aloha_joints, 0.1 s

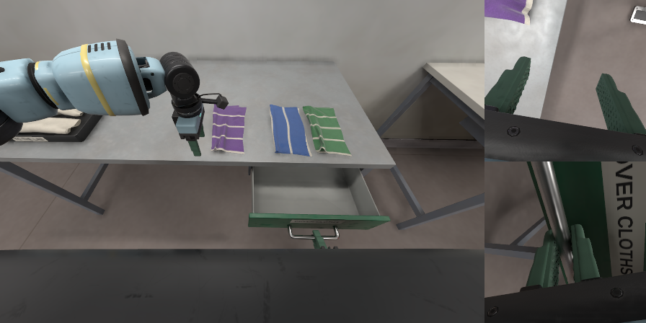R joints 51 54 -110 121 -54 -86 28, 304 -252 690, 90 -2 -43, 43 -1 90, 14. L joints 121 29 -101 92 95 -82 -28, 531 133 914, -1 1 -100, -100 1 1, 69. Torso joints 413. Base. Head 0 55. Camera 183 0 1308, 57 0 -82, 0 -100 0
[2.115, 0.506, -1.767, 1.613, 1.652, -1.428, -0.485, 0.62, 0.895, 0.948, -1.925, 2.105, -0.943, -1.502, 0.484, 0.12, 0.413, 0.000, 0.000, 0.000, -0.001, 0.960]

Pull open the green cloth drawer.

[2.115, 0.508, -1.768, 1.615, 1.651, -1.427, -0.484, 0.62, 0.881, 0.950, -1.931, 2.117, -0.957, -1.517, 0.480, 0.00, 0.413, 0.000, 0.000, 0.000, 0.000, 0.959]
